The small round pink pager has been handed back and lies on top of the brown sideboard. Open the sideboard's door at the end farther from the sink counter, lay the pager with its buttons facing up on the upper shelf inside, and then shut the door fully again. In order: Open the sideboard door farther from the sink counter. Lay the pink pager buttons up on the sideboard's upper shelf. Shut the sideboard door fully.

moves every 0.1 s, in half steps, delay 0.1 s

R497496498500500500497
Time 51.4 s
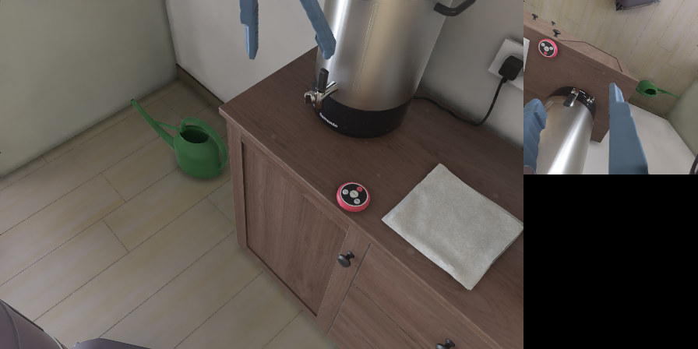C555 R498625404500600500402500520116e460534361

R500506493504502498500
R506522482511504496493
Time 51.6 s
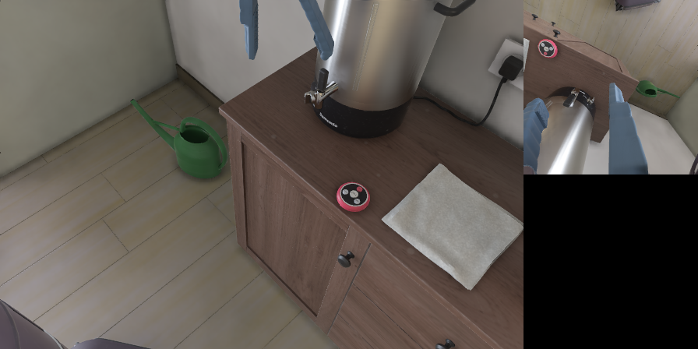C555 R498626404500600501402500521113e460533361

R512534471516506492500
R512546464520508490500
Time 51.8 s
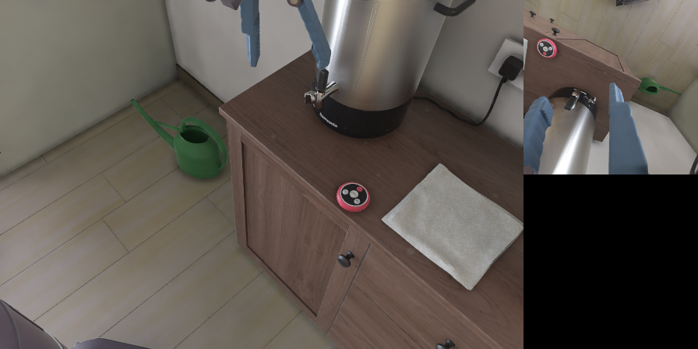C555 R499629402502600505402501522106e461532358

R512550461520510490493
R513558457522510487500
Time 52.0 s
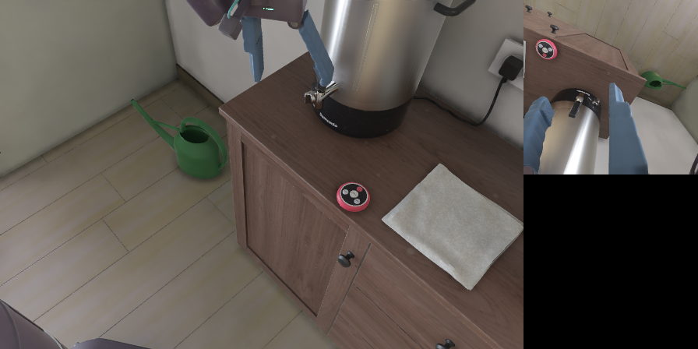C555 R501635398506599512403503525103e461530352

R516566452525510486500e525524406
R517572448526512485493e536544392
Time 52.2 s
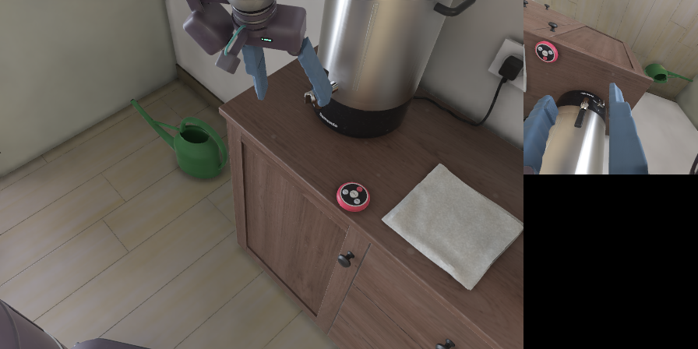C555 R503641394511597519405505529099e462529345

R515586451530512483500
R511578458528510483493
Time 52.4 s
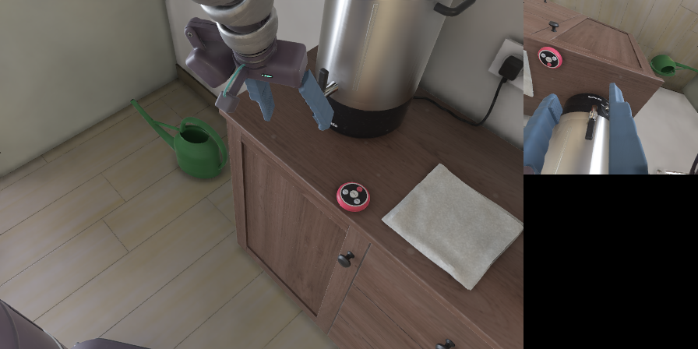C555 R506650388518594528406507534092e466533334

R517566455521512486500
R514560458520510487500
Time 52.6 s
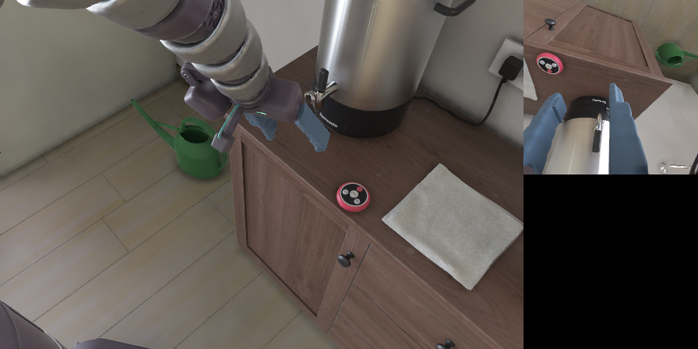C555 R508658384525590535408510539085e469538328

R517560455518510486494
R524574448518514483500e504578521
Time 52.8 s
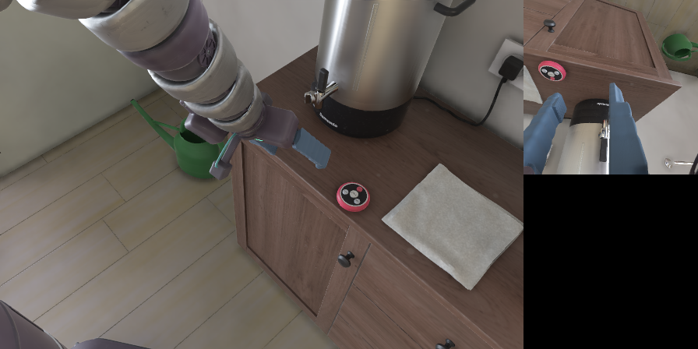C555 R509665380531586540410512543082e469542329

R532584444519516482494
R537588441516518479500
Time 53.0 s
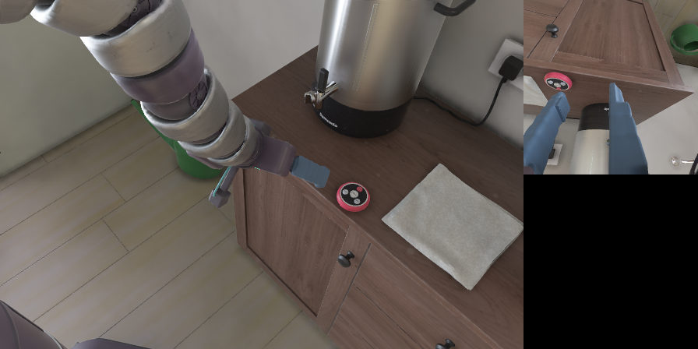C555 R512673375538581544414514548076e469549332

R539586442514520478495
R538586446510522477500
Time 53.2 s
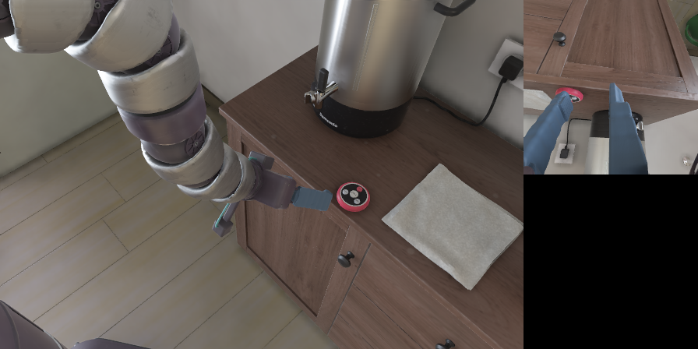C555 R518685368549574546419518556068e471569334

R540588447507522478494
R543586450504524478500
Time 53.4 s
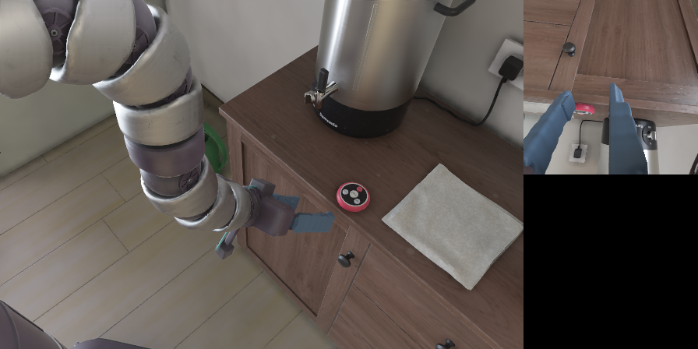C555 R521693364556570544424522561065e471576335

R543586450501524478496
R539584452499522482500
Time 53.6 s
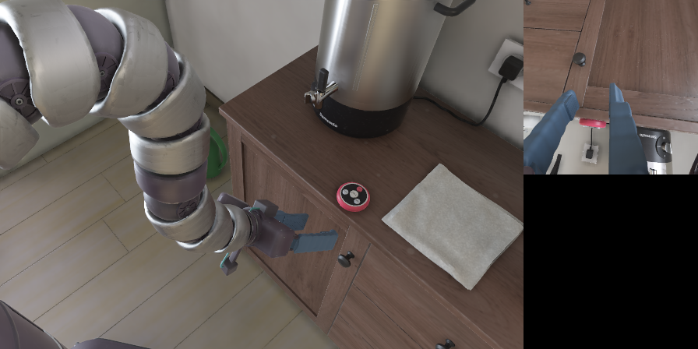C555 R526703359564566540431526568059e473590335

R534574455500520483500
R524556465500516487500
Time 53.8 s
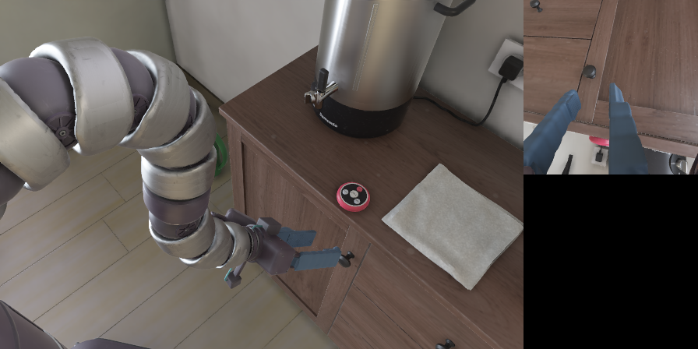C555 R532713353573560534440531574058e475608334

R514534475499512492500
R506514489
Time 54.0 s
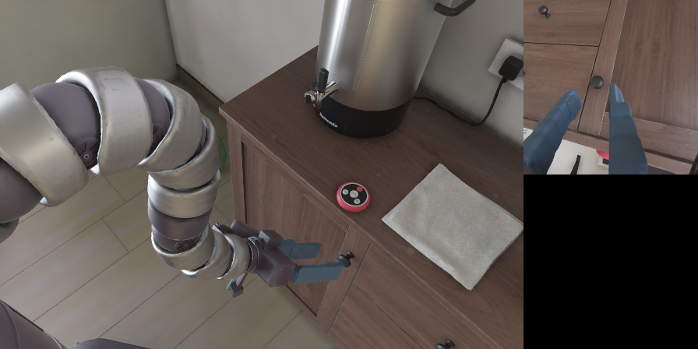C555 R533717351575558531444533576058e475612334

R501502496498502499497
hold
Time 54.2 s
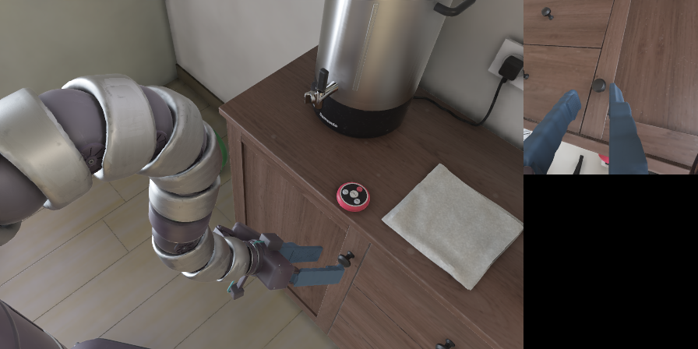C555 R534718350577557530445534577058e475615334

hold
hold
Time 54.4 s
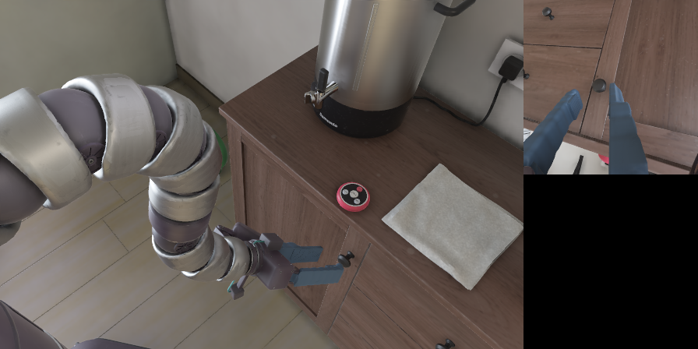C555 R534718350577557529445534577055e475615334

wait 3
R496496499
R496494499
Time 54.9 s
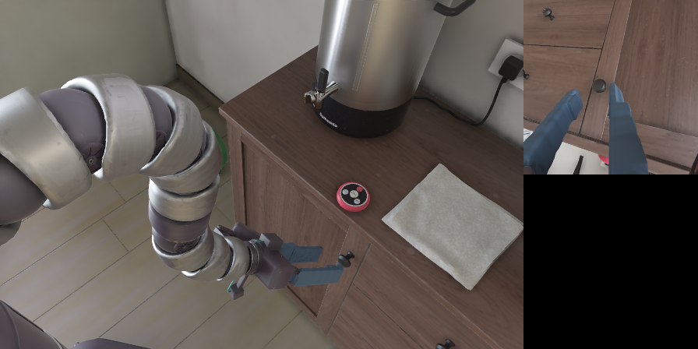C555 R534718350576557529445534577055e475615334

hold
hold
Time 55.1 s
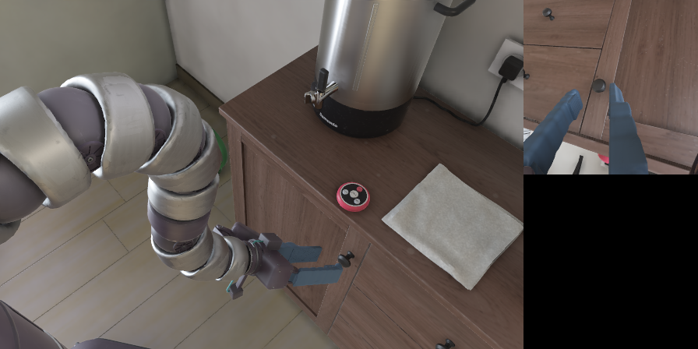C555 R533718350576558529445534577055e475615334

hold
R506502502
R518510503
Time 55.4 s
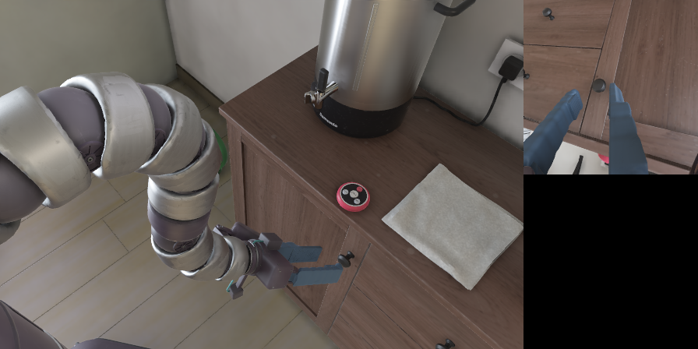C555 R534718350576557529445534577055e475615334

R528518506
R536524509
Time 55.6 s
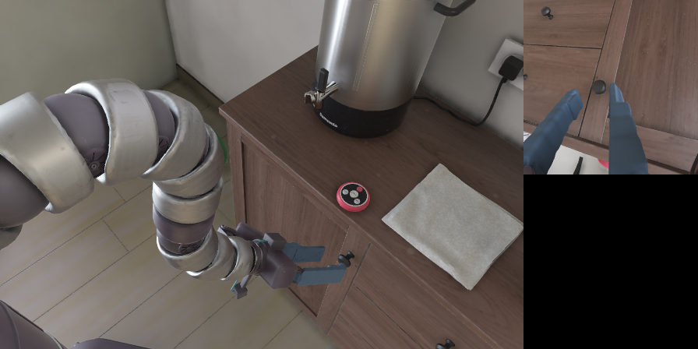C555 R536720351577557529446534577055e476616334

R537522511
R531516508501500498497
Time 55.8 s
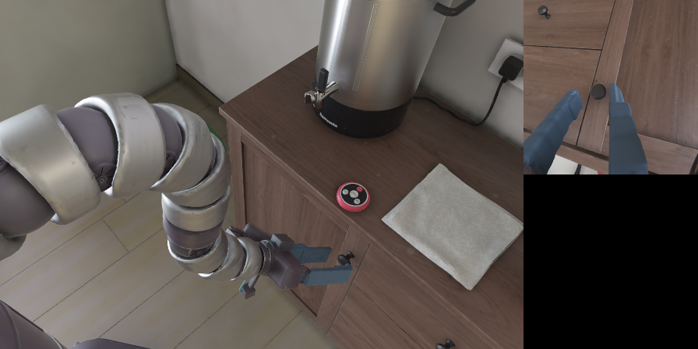C555 R541724352577557529446534577055e478619332

R525510506
R519510504502500501481
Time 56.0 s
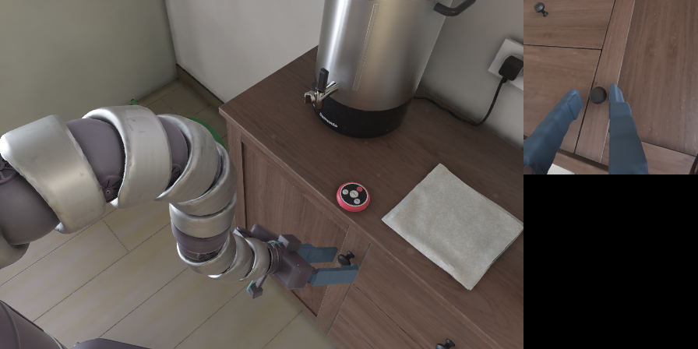C555 R544726353577557529446534577052e480622331

R513502500
R509494494500498500470
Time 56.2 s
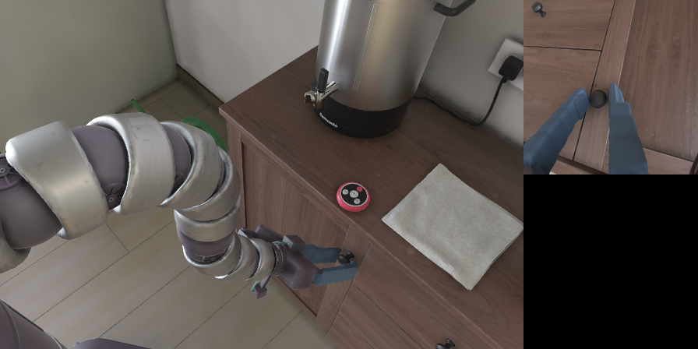C555 R546727353577557529446534577038e481623330

R502494497
hold
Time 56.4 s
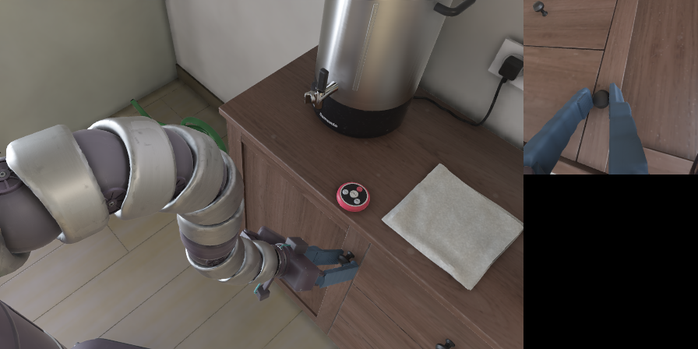C555 R547727352577557529445534577034e482623328

R500494500500500500500
hold
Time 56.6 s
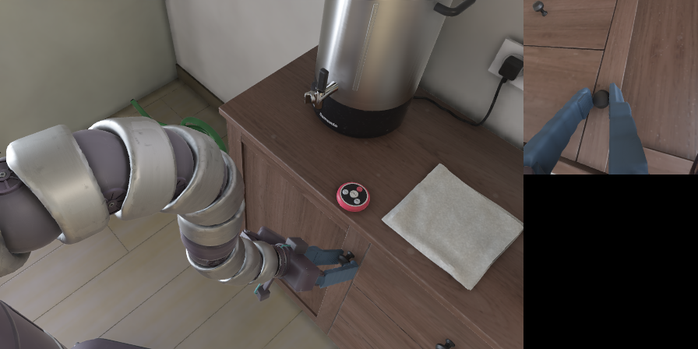C555 R547727352576557529445534577034e482623328

R491494496500502500500
R478494486500506500500
R460494473500512500500
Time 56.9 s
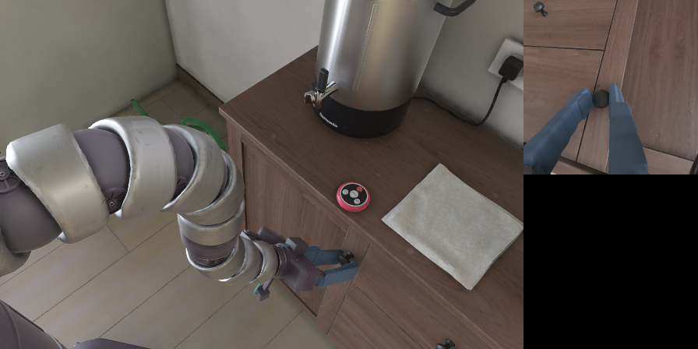C555 R547727352577557529446534577034e482623328

R443494462500516500500
R427494455500520500500
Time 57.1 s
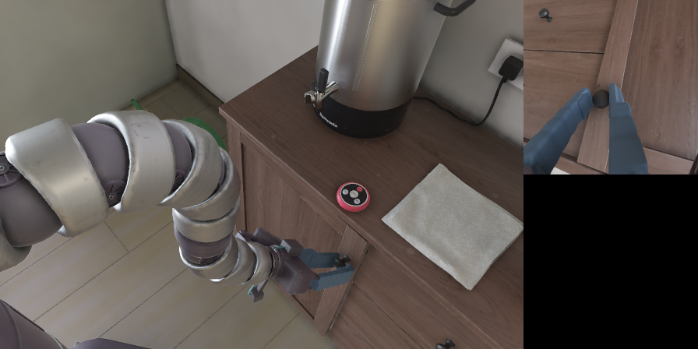C555 R543727349578557526449533579034e480623330

R418494453497522500500
R412494454497522500500
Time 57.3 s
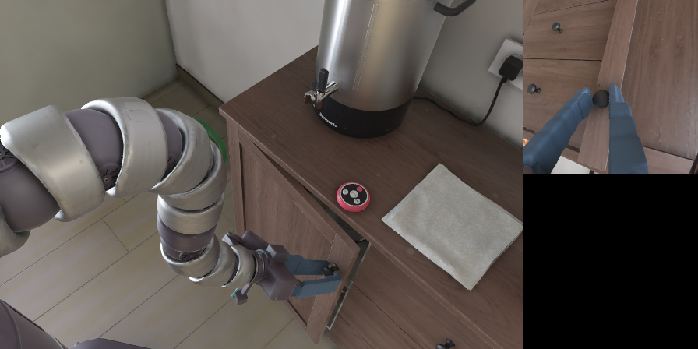C555 R536727344580557520456533583034e474624335

R410494460497522500500
R408494463499522502500
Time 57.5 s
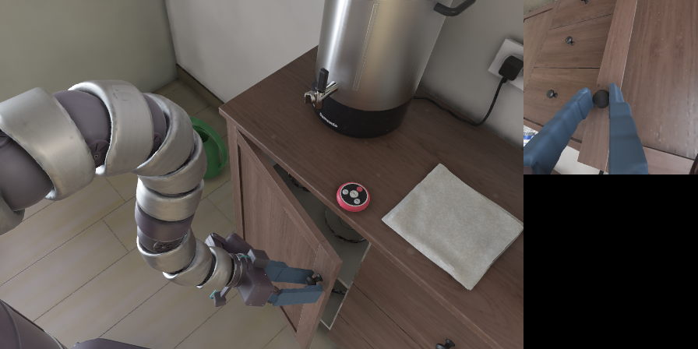C555 R526727339581557513464533587034e466625341

R404494468499522502500
R403494472499520502500
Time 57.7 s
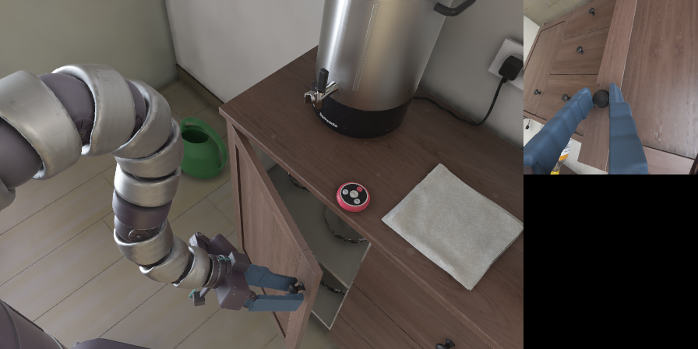C555 R514727333582557503474532591034e451628352

R401494478497520500500
R400492483497520500500
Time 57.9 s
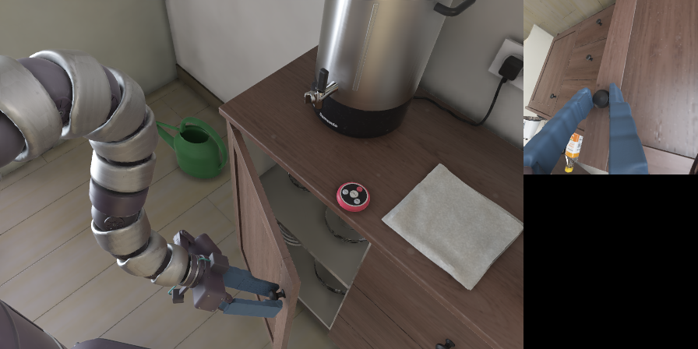C555 R506727331582557497481532593034e445628356

R400492487497520500505
R399492494499520502500
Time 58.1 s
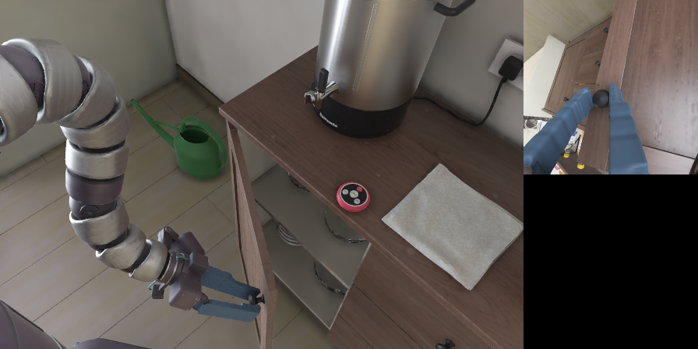C555 R495727329581557489489532594034e433629362

R400492500500520500500
R409492504501516498500
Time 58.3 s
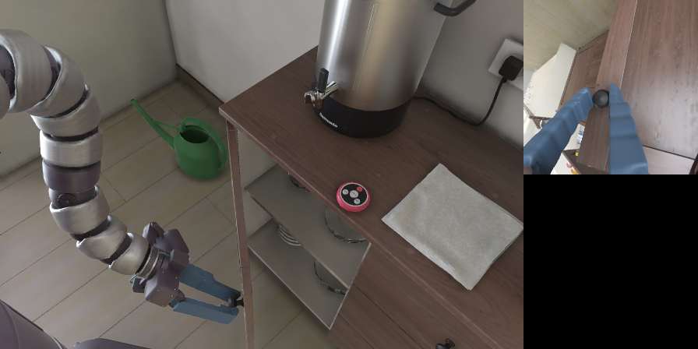C555 R485727328580558482498533594034e420629368

R422492507501514498500
R440492507500508500500
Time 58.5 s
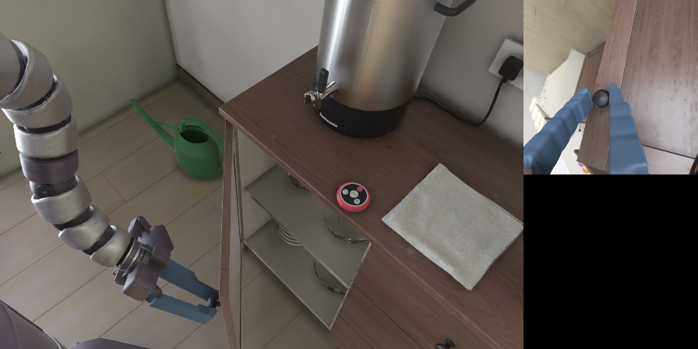C555 R475727328578557476506532594034e409629372

R456492505500504500518
R477494508
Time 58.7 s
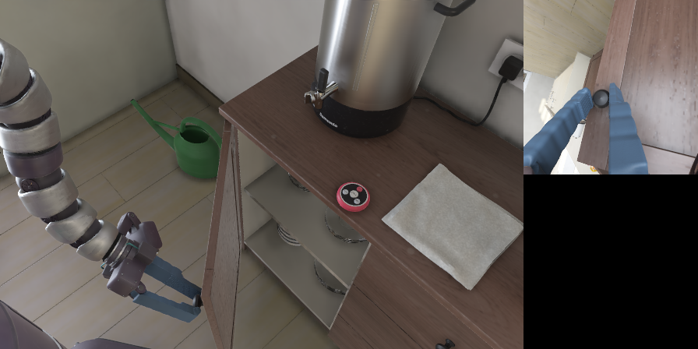C555 R468727328577557472511532594034e401629374

R492496511498500499500
R498500509
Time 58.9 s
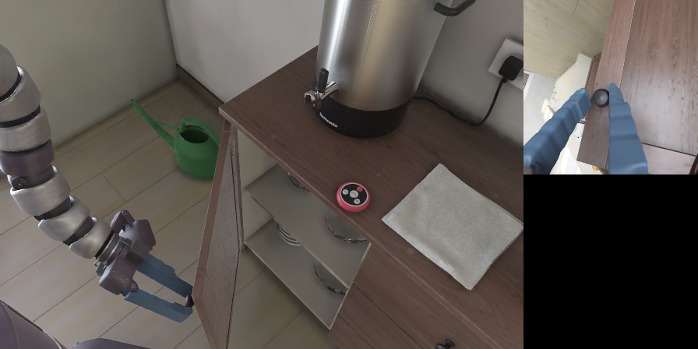C555 R465727329577557472511532594046e397629374

hold
R500498500
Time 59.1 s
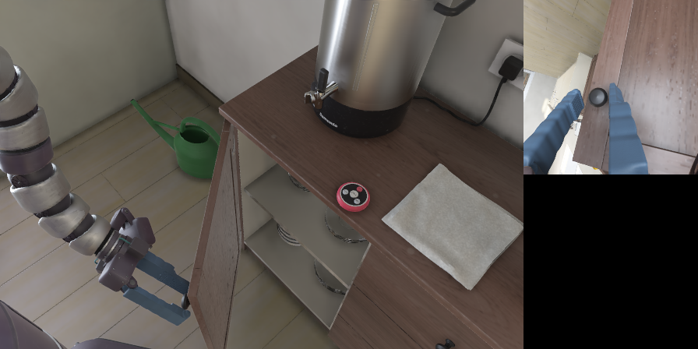C555 R465727331577556471512532594052e396629375

hold
hold
hold
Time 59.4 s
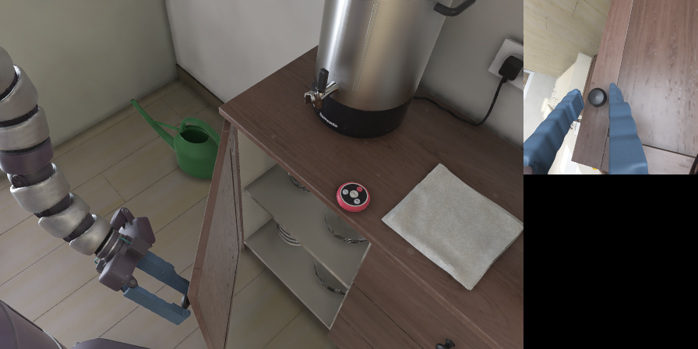C555 R465727331577556471512532594052e396629375

R486482505501500498503
R474464511501500498507
R471442518500498497500
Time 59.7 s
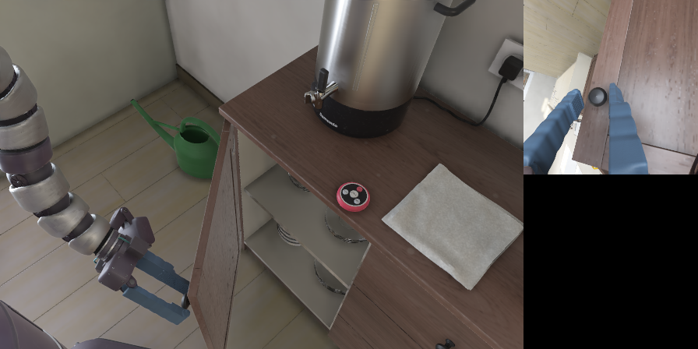C555 R464726331578556471512532594053e395628375

R476422522500498497500
R486406522498496499500
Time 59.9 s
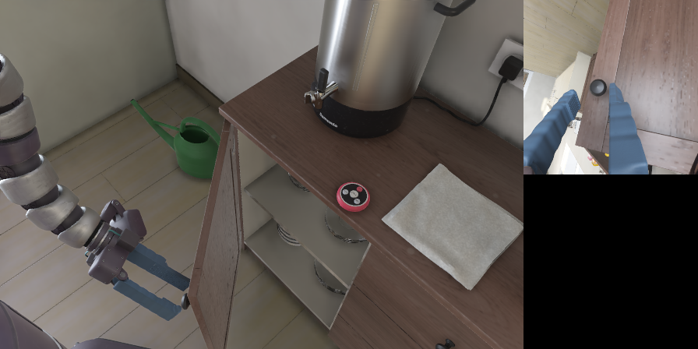C555 R460720334578556472511531594059e391622376

R500398523499496502505
R515396526500496500500
